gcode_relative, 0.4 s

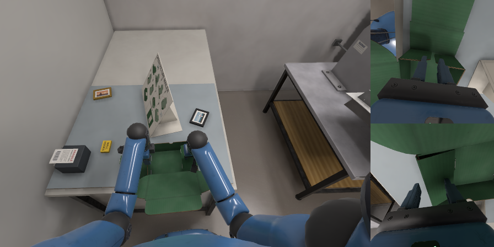R 475 -97 90, 20 0 -98, 3 100 0, 60. L 486 124 89, -2 0 -100, 100 -3 -2, 29. Base. Camera 97 -10 870, 59 -7 -80, -12 -99 0

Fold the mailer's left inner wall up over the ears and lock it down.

T1 G91 G1 X1.2 Y-3.5 Z-9.1 A0.0 B2.8 C0.0 S60.2
T2 G91 G1 X0.0 Y0.0 Z0.0 A0.0 B0.0 C0.0 S32.4
